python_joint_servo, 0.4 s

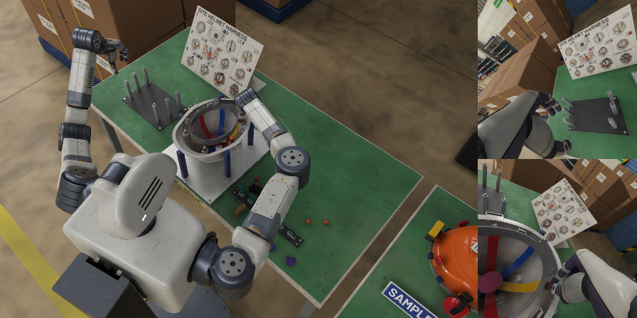R joints 86 3 -97 57 70 -50 34, 698 80 963, 0 0 -100, 88 47 0, 0, tips 14 41 124, 17 52 125, 6 45 65, -10 42 57, -22 41 52. L joints 47 46 3 80 35 -95 2, 599 551 1095, 0 0 -100, -96 -26 0, 55, tips 15 -12 125, 24 -82 126, 6 -82 125, -10 -40 66, -22 -39 59. Torso joints 728. Base. Camera -177 -377 2113, 50 27 -83, 47 -88 0
right.servo_j([1.503, 0.061, -1.692, 0.998, 1.228, -0.867, 0.600])
right.gripper.move(0.000)
right.move_thumb(0.014, 0.041, 0.124)
right.move_index(0.017, 0.052, 0.125)
right.move_middle(0.006, 0.045, 0.065)
right.move_ring(-0.010, 0.042, 0.057)
right.move_little(-0.022, 0.041, 0.052)
left.servo_j([0.829, 0.806, 0.061, 1.403, 0.615, -1.666, 0.031])
left.gripper.move(0.055)
left.move_thumb(0.015, -0.012, 0.125)
left.move_index(0.024, -0.082, 0.126)
left.move_middle(0.006, -0.082, 0.125)
left.move_ring(-0.010, -0.040, 0.066)
left.move_little(-0.022, -0.039, 0.059)
torso.move(0.728)
base.move(0.000, 0.000, 0.000)

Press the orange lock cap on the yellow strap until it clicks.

right.servo_j([1.544, 0.084, -1.705, 1.037, 1.277, -0.874, 0.571])
right.gripper.move(0.017)
right.move_thumb(0.015, 0.024, 0.124)
right.move_index(0.015, 0.070, 0.126)
right.move_middle(0.007, 0.044, 0.072)
right.move_ring(-0.010, 0.040, 0.065)
right.move_little(-0.021, 0.039, 0.060)
left.servo_j([0.831, 0.806, 0.060, 1.404, 0.615, -1.668, 0.031])
left.move_thumb(0.015, -0.011, 0.125)
torso.move(0.727)
